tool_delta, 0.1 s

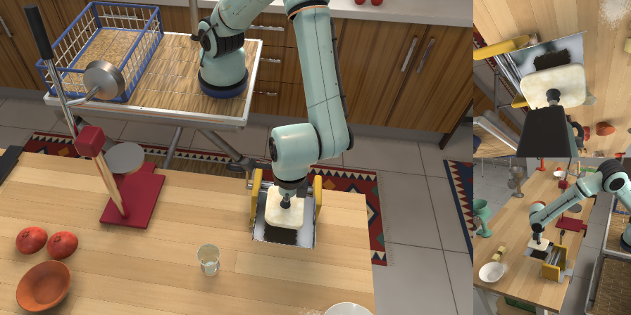R 109 691 444, 3 100 -1, -17 0 -99, 0. Camera 880, -1 76 65, 100 1 0

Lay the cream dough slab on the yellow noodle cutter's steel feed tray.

R501497505500500500500
